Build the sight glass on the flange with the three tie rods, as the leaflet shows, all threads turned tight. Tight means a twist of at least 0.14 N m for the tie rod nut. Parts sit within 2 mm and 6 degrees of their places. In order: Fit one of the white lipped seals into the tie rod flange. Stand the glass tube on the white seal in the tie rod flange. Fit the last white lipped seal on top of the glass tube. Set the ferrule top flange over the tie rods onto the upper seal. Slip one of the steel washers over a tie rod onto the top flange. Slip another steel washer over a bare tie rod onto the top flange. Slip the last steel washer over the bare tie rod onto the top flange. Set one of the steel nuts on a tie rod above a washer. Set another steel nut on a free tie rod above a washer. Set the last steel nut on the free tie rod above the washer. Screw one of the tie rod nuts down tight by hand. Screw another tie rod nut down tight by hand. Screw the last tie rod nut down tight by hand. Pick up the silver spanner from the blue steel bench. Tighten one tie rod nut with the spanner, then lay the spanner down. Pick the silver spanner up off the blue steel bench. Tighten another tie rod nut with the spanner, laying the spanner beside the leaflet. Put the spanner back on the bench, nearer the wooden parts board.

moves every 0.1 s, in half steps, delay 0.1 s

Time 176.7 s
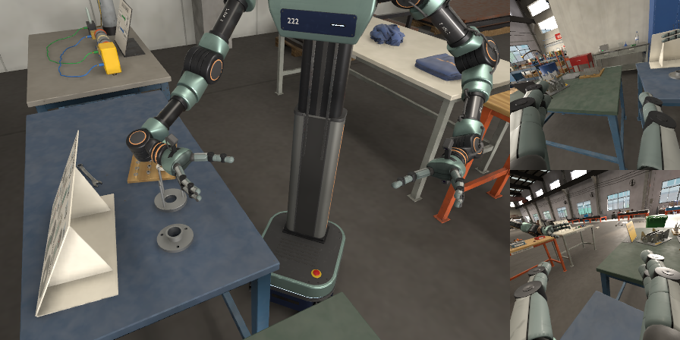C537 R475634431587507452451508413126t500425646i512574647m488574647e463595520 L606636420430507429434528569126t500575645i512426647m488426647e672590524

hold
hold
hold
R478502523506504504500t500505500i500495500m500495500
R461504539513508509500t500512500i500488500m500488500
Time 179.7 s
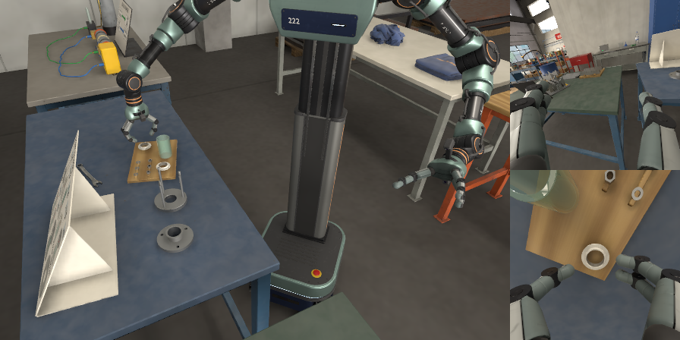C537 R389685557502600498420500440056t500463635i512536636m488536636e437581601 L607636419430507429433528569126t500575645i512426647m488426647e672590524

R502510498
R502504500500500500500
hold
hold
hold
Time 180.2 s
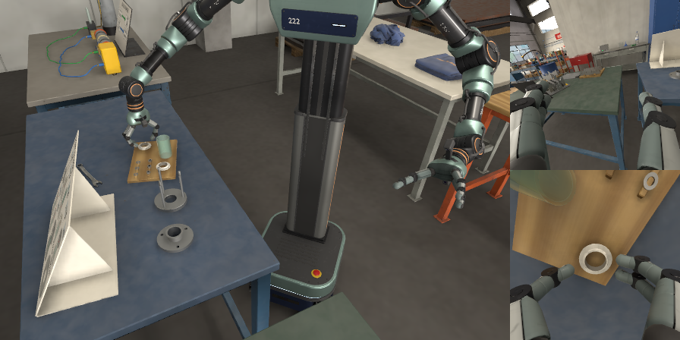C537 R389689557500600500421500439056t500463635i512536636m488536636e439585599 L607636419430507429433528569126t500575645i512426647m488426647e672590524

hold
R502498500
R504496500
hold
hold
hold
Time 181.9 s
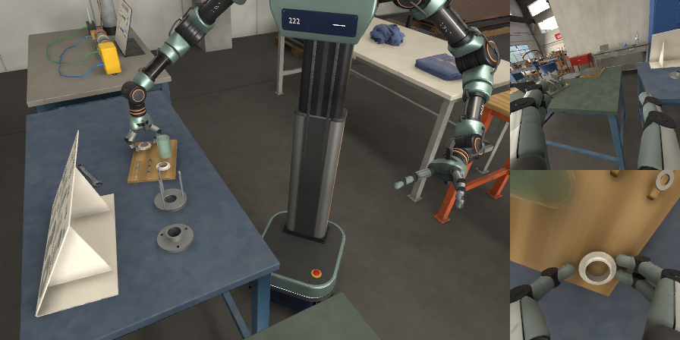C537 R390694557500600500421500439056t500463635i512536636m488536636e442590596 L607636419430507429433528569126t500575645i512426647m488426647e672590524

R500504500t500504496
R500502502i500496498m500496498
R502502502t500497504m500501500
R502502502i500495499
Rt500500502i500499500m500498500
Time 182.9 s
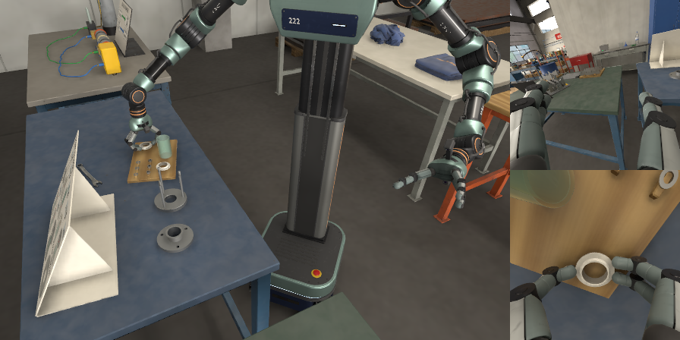C537 R390695557501600500420500439046t500467631i512529630m488530630e442591595 L607636419430507429433528569126t500575645i512426647m488426647e672590524

R500492500t500503499i500498500
R500486502
R502478502
R504464498
R509450491
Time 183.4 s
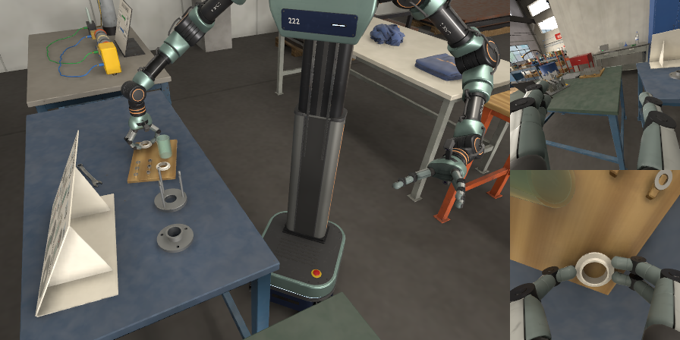C537 R390692557500600500420500439045t500467631i512529631m488530631e441589597 L607636419430507429433528569126t500575645i512426647m488426647e672590524

R526432468498500496500
R544422441499500492500
R558422418499498490500
R565434404499498490500
R565448396499500492500
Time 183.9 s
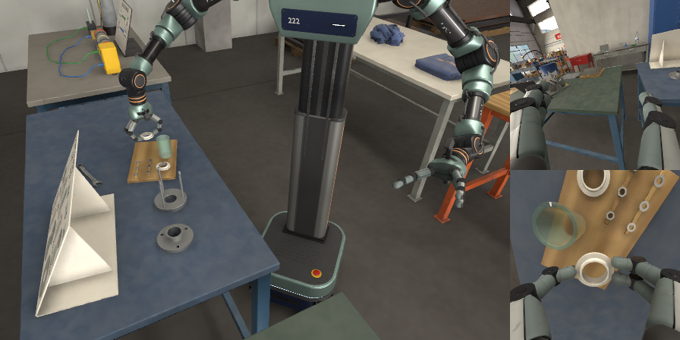C537 R398675545504600499421503439045t500467631i512529631m488530631e434575601 L607636419430507429433528569126t500575645i512426647m488426647e672590524

R564458390498500494500
R560462388498500494500
R558462386
R556464384498500500500
R554468383498502502500
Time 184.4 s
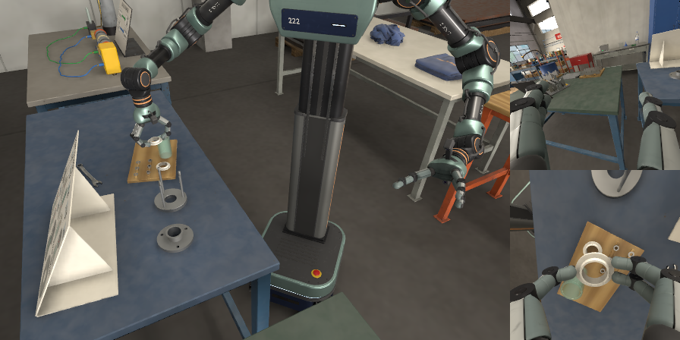C537 R415664515510600498421506439045t500467631i512529631m488530631e440592588 L607636419430507429433528569126t500575645i512426647m488426647e672590524

R554474379498504504500
R552484385498506506500
R549504393495506508500
R540524415496506506500
R521528453498504504500
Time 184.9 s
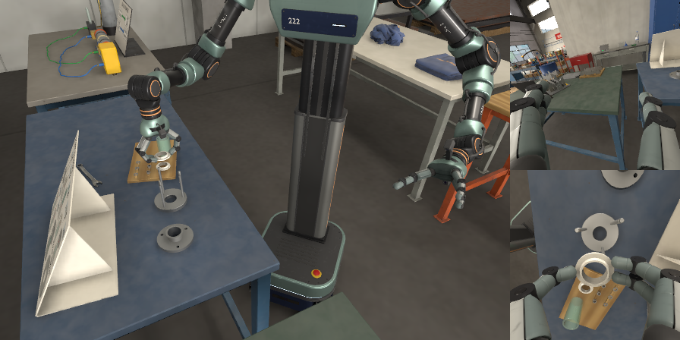C537 R429659484506600495419502442045t500467631i512529631m488530631e457609559 L607636419430507429433528569126t500575645i512426647m488426647e672590524

R507522486
R500514504
hold
hold
R500500502
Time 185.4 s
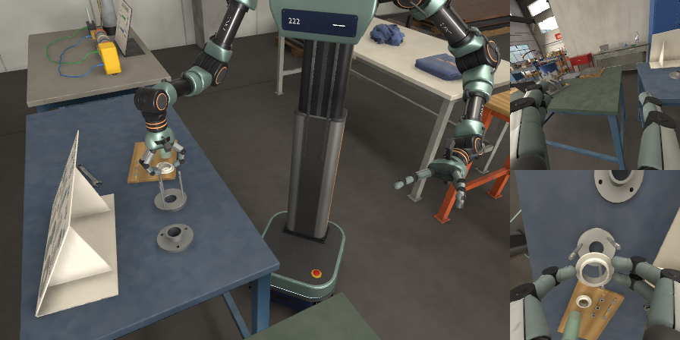C537 R431664478504600494418500443045t500467631i512529631m488530631e463611553 L607636419430507429433528569126t500575645i512426647m488426647e672590524

hold
hold
R500498502
hold
R500498504
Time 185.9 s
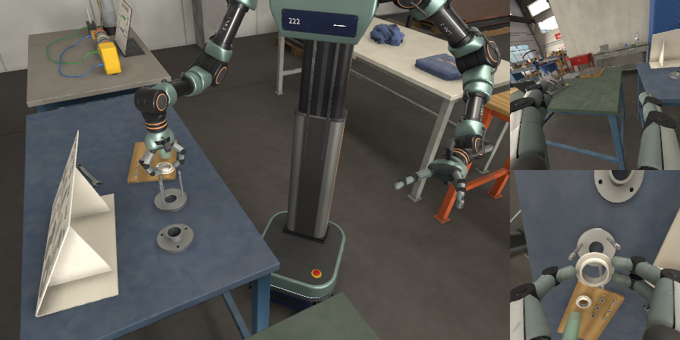C537 R431665477504600494418500443045t500467631i512529631m488530631e463611553 L607636419430507429433528569126t500575645i512426647m488426647e672590524

R498498504
hold
hold
hold
R498508502
R496518502
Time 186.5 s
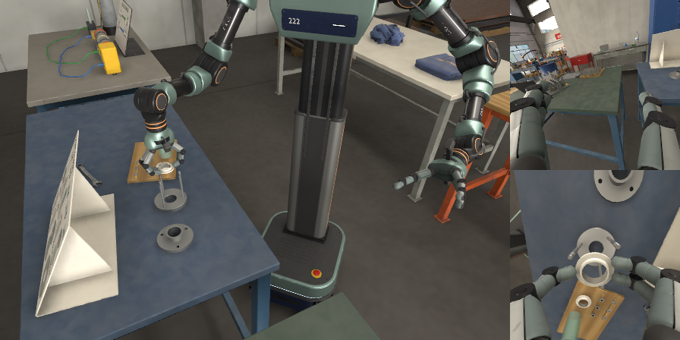C537 R431665478504600494418500443045t500467631i512529631m488530631e462611553 L607636419430507429433528569126t500575645i512426647m488426647e672590524

R496536502
R498552502
R500562502
R500564500
R500564502
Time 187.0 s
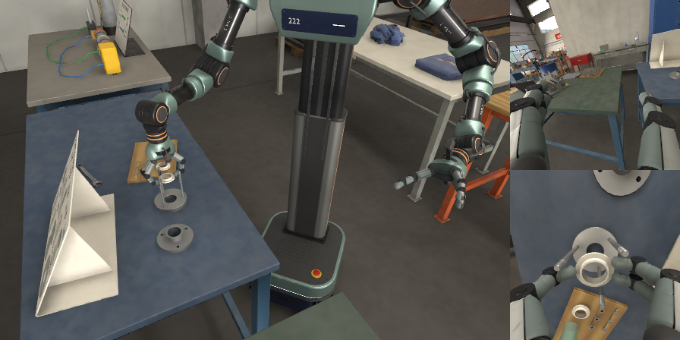C537 R430676478504600495418501443045t500467631i512529631m488530631e464611551 L607636419430507429433528569126t500575645i512426647m488426647e672590524

R502564502
R502552502
R500538500
R500524500
R502512500
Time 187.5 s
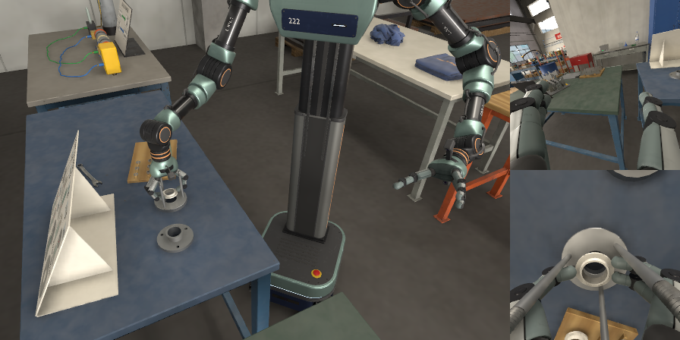C537 R431691477504600495418500443045t500467631i512529631m488530631e466611547 L607636419430507429433528569126t500575645i512426647m488426647e672590524

R502506502
hold
R500500502
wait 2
R502500502
R502502502
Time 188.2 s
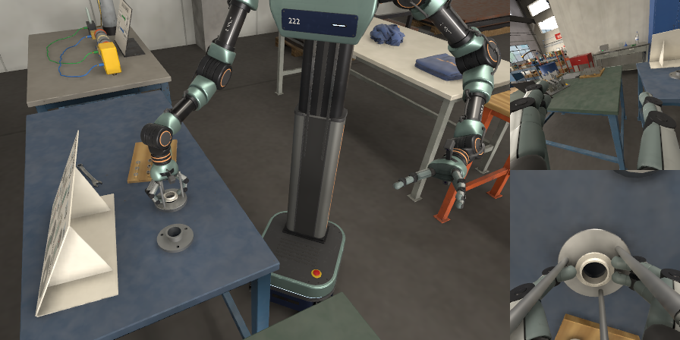C537 R431693477504600494418500443045t500467631i512529631m488530631e467611546 L607636419430507429433528569126t500575645i512426647m488426647e672590524

R502504500
R502504500
R502504500
R502504502
R502504502
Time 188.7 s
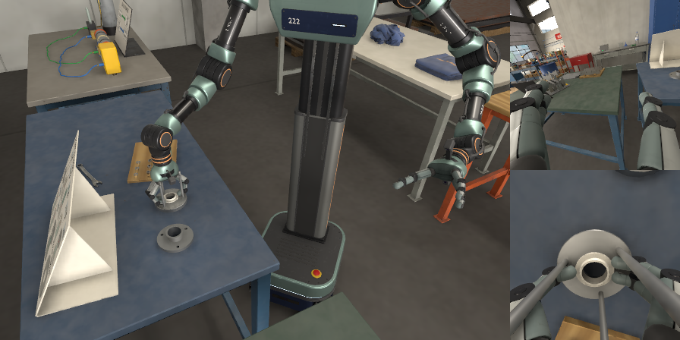C537 R431694477505600494418500443045t500467630i512529631m488529630e467611545 L607636419430507429433528569126t500575645i512426647m488426647e672590524

hold
hold
R502502502t500502499i500499500m500499500
Rt500501500i500499500m500500501
R502500502t500499501i500502500m500502500
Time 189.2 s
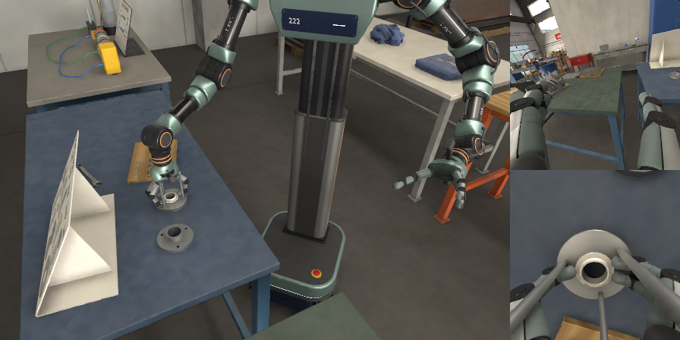C537 R431694477504600494418500443045t500467630i512529631m488529630e467611545 L607636419430507429433528569126t500575645i512426647m488426647e672590524

R502498502t500497505i500503500m500503502
Rt500496506i500504501m500504503
R502494502
R502482502t500496504
R502466504t500496502i500501501
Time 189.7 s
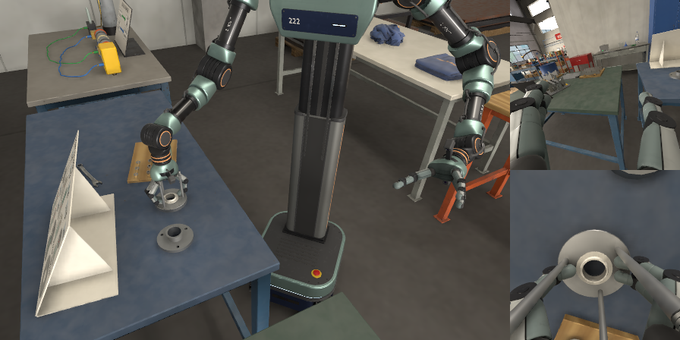C537 R431693477505600494418500443050t500466634i512532631m488533633e467611546 L607636419430507429433528569126t500575645i512426647m488426647e672590524

R502448502t500497500
R502440502t500499498
R500436502t500502496
R500432502t500502497
R500430500t500501498
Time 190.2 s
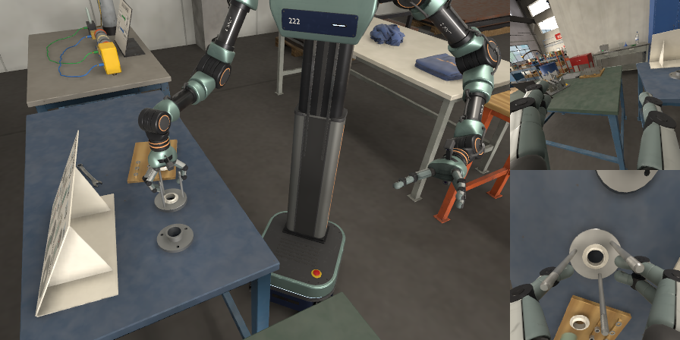C537 R431679477504600494418500443054t500463634i512533632m488534633e466612550 L607636419430507429433528569126t500575645i512426647m488426647e672590524

R500436504
R491438519502498504500
R483446543505494512500
R472474580509486521500t500501501i500502503m500501502
R464496610512478529500t500500501
